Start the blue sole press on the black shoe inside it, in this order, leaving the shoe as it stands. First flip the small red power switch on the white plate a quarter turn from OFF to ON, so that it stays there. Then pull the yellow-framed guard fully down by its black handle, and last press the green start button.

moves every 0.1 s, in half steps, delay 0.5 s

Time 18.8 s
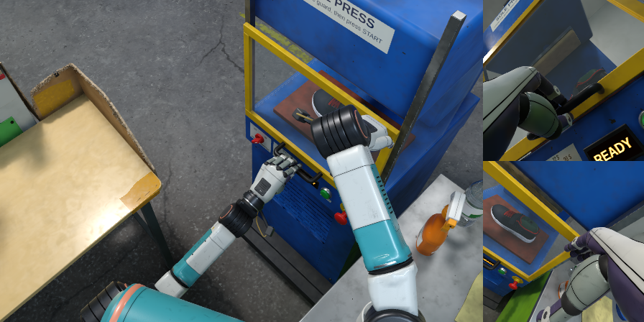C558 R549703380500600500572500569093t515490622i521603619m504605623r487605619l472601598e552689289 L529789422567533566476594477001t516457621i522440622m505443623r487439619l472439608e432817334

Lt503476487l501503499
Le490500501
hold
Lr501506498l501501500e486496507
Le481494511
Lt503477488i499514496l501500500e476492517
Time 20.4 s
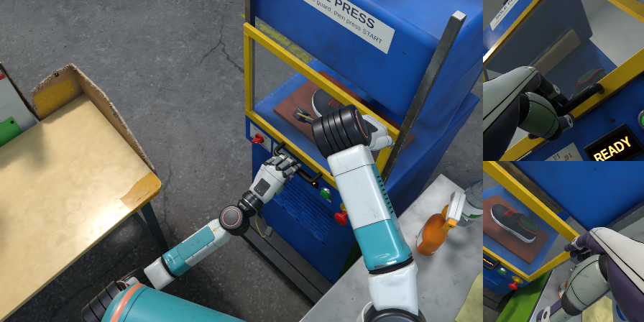C558 R550703380500600500572500569093t515490622i521603619m504605623r487605619l472601598e552689290 L528788421567534566475594476010t515461622i522436623m505437625r486435620l473437608e420813344

L542566450501490502500i499498499l500493499e550528430
L553574450501490504500i499502500r500499500l500498500e533512467
L553568456503492503500i500504500r500502500e529504492
L554558466504492501500l500502500e532500508
L551542489503494501500e534496531
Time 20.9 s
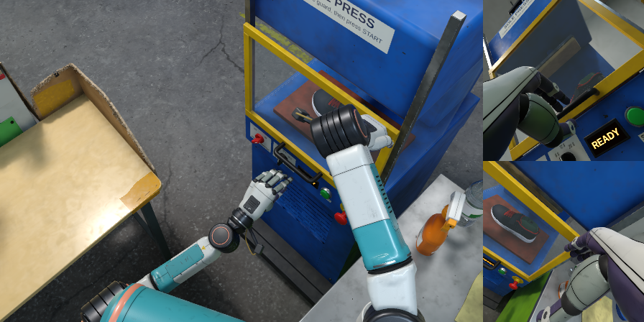C558 R549703380500600500572500569093t515490622i521603619m504605623r487605619l472601598e552689289 L522793409566534567475594477027t515471621i522427624m505431622r487428619l472427608e414816334

L548520517l500503500e540494541
L543508532
L536502532
L528500526
L519498519
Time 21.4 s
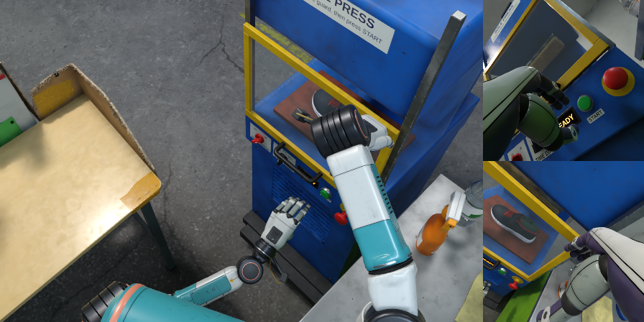C558 R549703380500600500572500569093t515490622i521603619m504605623r487605619l472601598e552689289 L538811399559533574476594476034t515477622i521428623m505428623r487427619l473424607e427819327

L513498514
L513500513
L511502513i500498500
Li501496500
Li501495500
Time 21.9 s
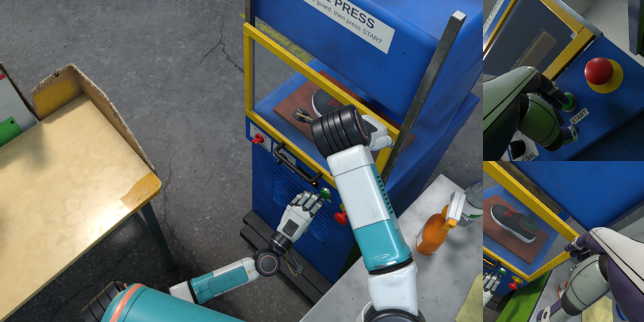C558 R549703380500600500572500569093t515490622i521603619m504605623r487605619l472601598e552689289 L546812406558534574475594476034t515477622i521428623m505428623r487428619l473426607e435818334

Li501493500m499500500
hold
L505504507t500502500i501491501m499498500r500498500
L491500493t500505500i501486501m500493500r500495500l500497500
L473494476t500509500i501481500m500490500r500491500l500494499
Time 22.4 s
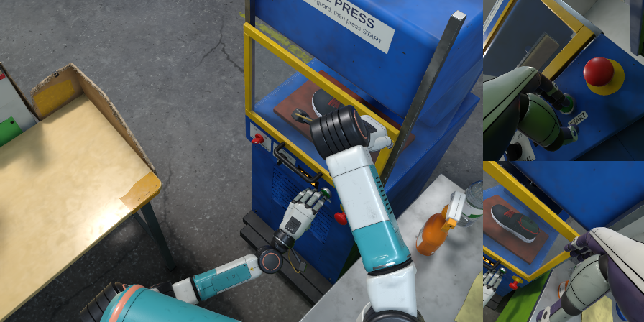C558 R549703380500600500572500569093t515490622i521603619m504605623r487605619l472601598e552689289 L548812407559533574476594477032t515477622i521432622m505428623r487428619l473426607e437817336

L455486456t500511500i501476499m500489500r500489500l500491499
L442484442t500509500i500492500l500491498e444514441
L434484438i499501501e436510437
L435484440i499506501
L443486446
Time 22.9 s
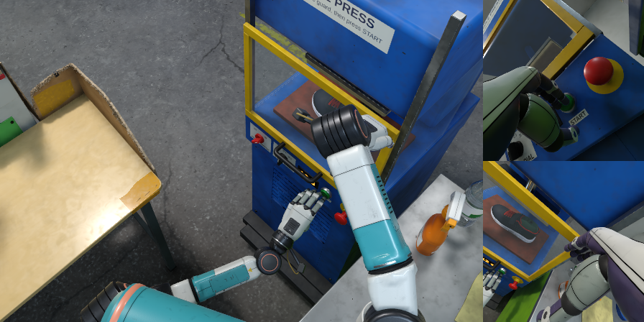C558 R550703380500600500572500569093t515490622i521603619m504605623r487605619l472601598e552689290 L545811405559534574475594477045t515481622i521420623m504422623r487423619l473423607e434818334

L455488456l500499500
L468492469
L480494479
L490496491
hold
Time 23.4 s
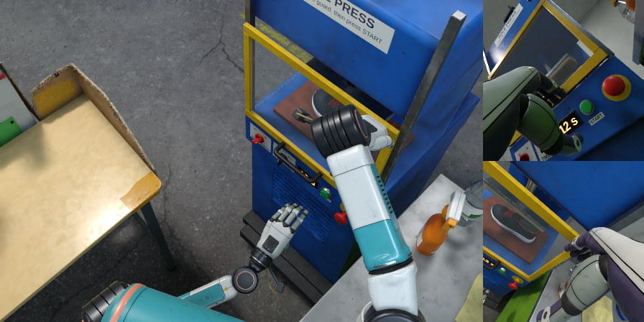C558 R549703380500600500572500569093t515490622i521603619m504605623r487605619l472601598e552689290 L530808390559534573475594476060t515490622i521414623m504415623r487415619l473414605e421820321

hold
hold
hold
hold
L500502500
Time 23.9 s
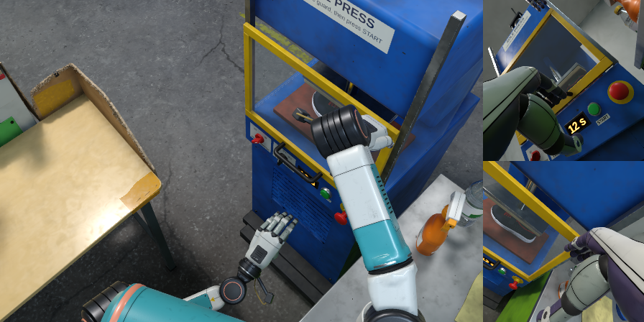C558 R549703380500600500572500569093t515490622i521603619m504605623r487605619l472601598e552689290 L524806384558534574475594476060t515490622i521415623m504415623r487415619l473414605e412819315

hold
hold
hold
R483500474
R465500447
R455496431
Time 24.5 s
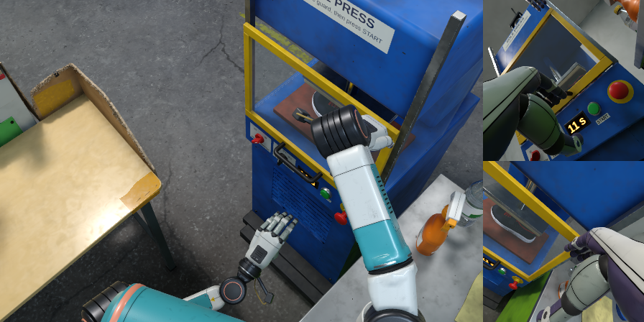C558 R549703380500600500572500569093t515490622i521603619m504605623r487605619l472601598e552689290 L524806384558534574475594476060t515490622i521415623m504415623r487415619l473414605e412819316

R452496430e519478451 L499498498
R458500440e509470452
R469500454e505476465
R485500476
R495500493
hold
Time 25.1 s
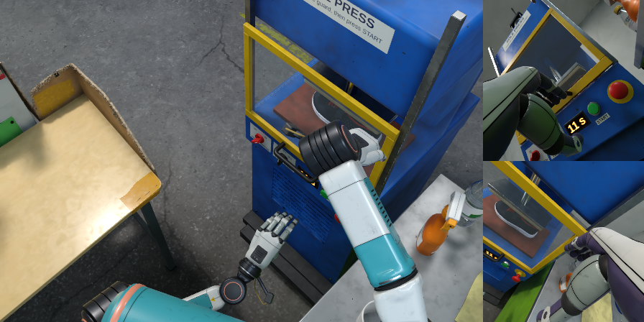C558 R543703371500600500572500569093t515490622i521603619m504605623r487605619l472602598e556687283 L524806384558534574475594476060t515490622i521415623m504415623r487415619l473414605e412819316

hold
hold
hold
hold
hold
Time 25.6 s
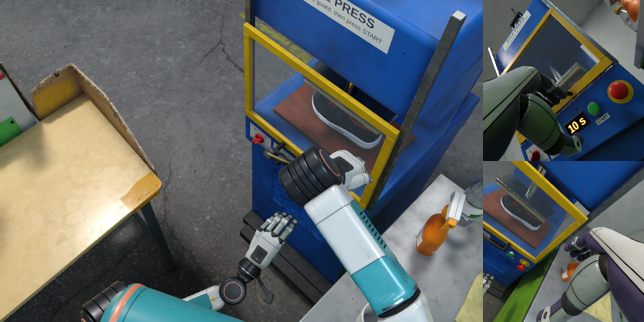C558 R537703361500600500572500569093t515490622i521603619m504605623r487605619l472602598e558683275 L524806384558534574475594476060t515490622i521415623m504415623r487415619l473414605e412818316

hold
hold
hold
hold
hold
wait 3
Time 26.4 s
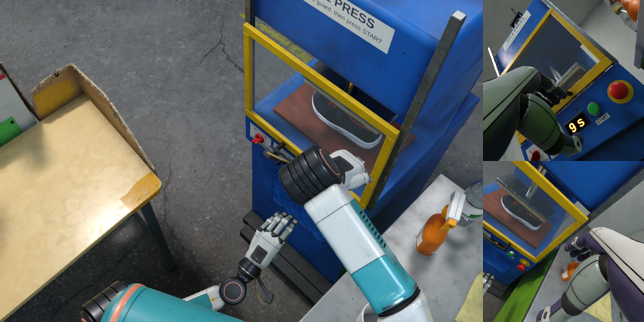C558 R537703361500600500572500569093t515490622i521603619m504605623r487605619l472602598e558683275 L524806384558534574475594476060t515490622i521415623m504415623r487415619l473414605e412818316

hold
hold
hold
hold
hold
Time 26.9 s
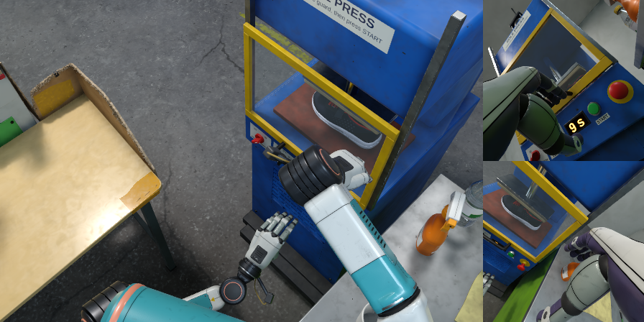C558 R537703361500600500572500569093t515490622i521603619m504605623r487605619l472602598e558683275 L524806384558534574475594476060t515490622i521415623m504415623r487415619l473414605e412818316

hold
hold
hold
hold
hold
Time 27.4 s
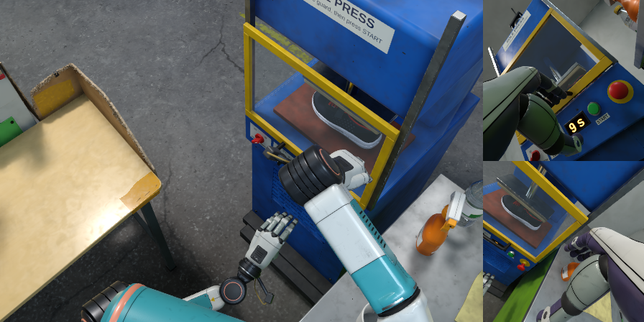C558 R537703361500600500572500569093t515490622i521603619m504605623r487605619l472602598e558683275 L524806384558534574475594476060t515490622i521415623m504415623r487415619l473414605e412818316

done
